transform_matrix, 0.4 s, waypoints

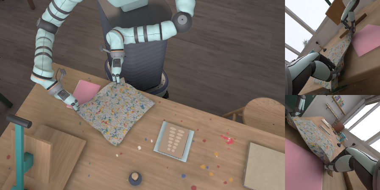R 394 -450 31, 26 12 -96, 88 39 28, 0, tips 23 35 106, 14 42 105, 4 36 103. L 339 -242 30, 26 -10 -96, -89 36 -28, 0, tips 17 -32 104, 18 -48 106, 3 -42 103. Camera 888 -377 968, -41 20 -89, 42 91 1
right matrix: -0.408 0.877 0.255 0.394 0.913 0.391 0.117 -0.450 0.002 0.281 -0.960 0.031; gripper: 0.000; thumb: 0.023 0.035 0.106; index: 0.014 0.042 0.105; middle: 0.004 0.036 0.103
left matrix: -0.373 -0.890 0.260 0.339 -0.928 0.360 -0.100 -0.242 -0.005 -0.279 -0.960 0.030; gripper: 0.000; thumb: 0.017 -0.032 0.104; index: 0.018 -0.048 0.106; middle: 0.003 -0.042 0.103

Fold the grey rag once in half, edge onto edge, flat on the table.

right matrix: -0.412 0.878 0.243 0.397 0.911 0.397 0.109 -0.450 -0.001 0.266 -0.964 0.039; thumb: 0.015 0.055 0.097; index: 0.017 0.029 0.100
left matrix: -0.361 -0.896 0.257 0.341 -0.933 0.348 -0.096 -0.240 -0.003 -0.274 -0.962 0.035; thumb: 0.014 -0.046 0.098; index: 0.017 -0.035 0.100; middle: 0.004 -0.040 0.103
